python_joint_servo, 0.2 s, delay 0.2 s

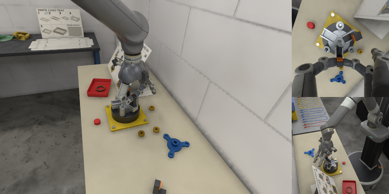R joints 0 31 3 95 -16 58 -22, 653 30 125, 7 2 -100, 98 17 7, 12, tips 0 -20 157, 30 100 175, 0 15 160, -30 99 175. Torso joints 756. Camera 337 -386 523, 54 59 -60, 77 -64 7
arm.servo_j([-0.002, 0.546, 0.052, 1.660, -0.283, 1.016, -0.387])
arm.gripper.move(0.012)
arm.move_thumb(0.000, -0.020, 0.157)
arm.move_index(0.030, 0.100, 0.175)
arm.move_middle(0.000, 0.015, 0.160)
arm.move_ring(-0.030, 0.099, 0.175)
torso.move(0.756)

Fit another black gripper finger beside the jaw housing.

arm.servo_j([-0.002, 0.554, 0.052, 1.665, -0.279, 0.999, -0.382])
arm.gripper.move(0.000)
arm.move_thumb(0.000, -0.010, 0.152)
arm.move_middle(0.000, -0.001, 0.151)
